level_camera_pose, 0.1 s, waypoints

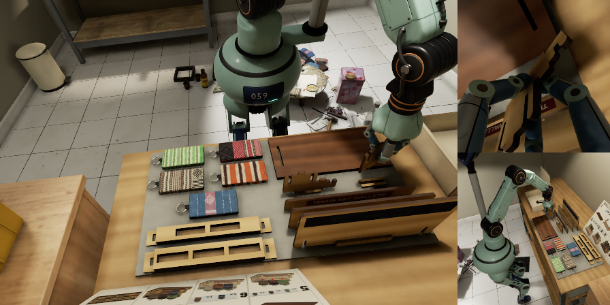R 324 531 415, 5 100 -1, 58 -4 -81, 0, tips 0 -12 146, 3 4 145, -7 4 144. Base. Camera 612, -6 76 64, 100 8 0
R581633354505600499558496419000t500500500i500500500m500500500 B500500500

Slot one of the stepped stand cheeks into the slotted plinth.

R583632360508600499582493443026t500525483i472482473m527484476
